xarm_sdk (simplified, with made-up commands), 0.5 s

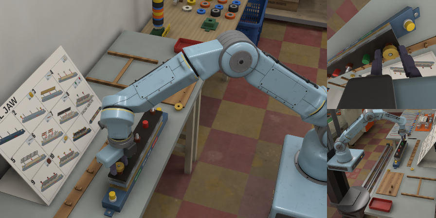R 611 283 112, 0 0 -100, 33 94 0, 34. Base. Camera 238 988 1003, 25 -71 -66, -94 -33 0
arm.set_servo_cartesian([611.4, 283.3, 111.5, -179.9, 0.0, 160.5])
arm.set_gripper_position(402)
base.move(0.0, 0.0, 0.0)

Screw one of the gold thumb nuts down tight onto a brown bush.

arm.set_servo_cartesian([618.9, 284.9, 111.0, -179.9, 0.1, 184.9])
